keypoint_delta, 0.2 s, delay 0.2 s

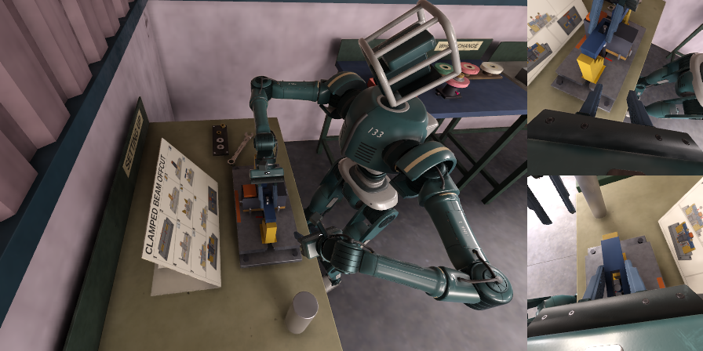R 54 737 522, 10 70 -71, -99 0 -14, 34. L 163 712 401, -27 69 67, 93 0 37, 44. Base. Camera 896, 4 75 66, 100 -5 0

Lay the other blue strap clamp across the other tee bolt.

R500509501466500495533500505 L500500500 B500500500
